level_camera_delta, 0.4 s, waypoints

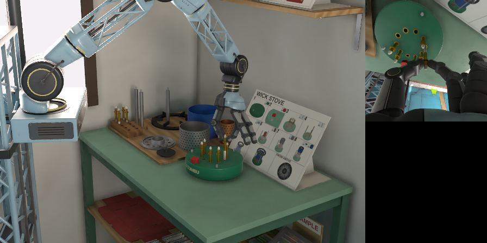R 172 762 1918, -9 97 -21, 82 -4 -57, 6, tips 0 -16 176, 30 107 170, 0 13 178, -30 107 170. Base. Camera 1717, 0 34 94, 100 -1 0

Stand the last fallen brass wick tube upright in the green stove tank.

R500504500500500500494t500503499i500500500m500494498r500500500 B500500500
